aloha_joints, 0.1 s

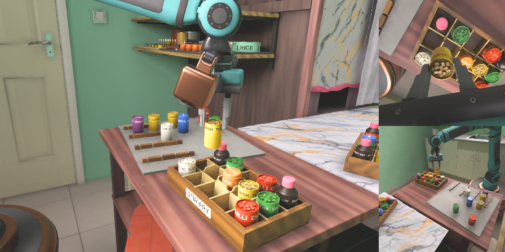R joints 33 12 93 1 75 100, 659 -388 165, 0 1 -100, 73 -68 0, 40. Camera 332 -891 347, 44 84 -31, 89 -46 2
[0.578, 0.212, 1.623, 0.009, 1.307, 1.742, 0.36]

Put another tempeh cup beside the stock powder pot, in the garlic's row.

[0.673, 0.223, 1.618, -0.001, 1.295, 1.624, 0.32]
